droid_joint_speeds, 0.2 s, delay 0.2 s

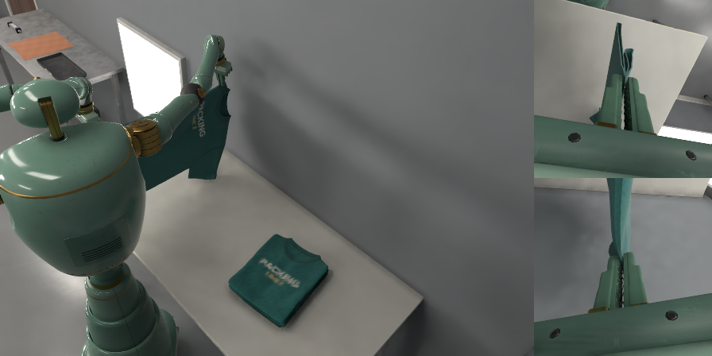R joints 77 58 -18 31 67 -118 58, 419 -750 485, 12 -22 -97, 89 46 1, 4. L joints 107 -11 -93 88 137 -102 48, 312 -134 485, 1 0 -100, 99 17 1, 5. Torso joints 548. Base. Camera -1080 80 1496, 59 -44 -68, -56 -83 5

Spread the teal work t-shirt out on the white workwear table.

[0.07, -0.05, 0.04, -0.11, -0.12, 0.02, -0.06, 0.94, 0.01, -0.01, -0.03, -0.03, 0.01, 0.03, -0.05, 0.94, 0.096, 0.000, 0.000, 0.00]
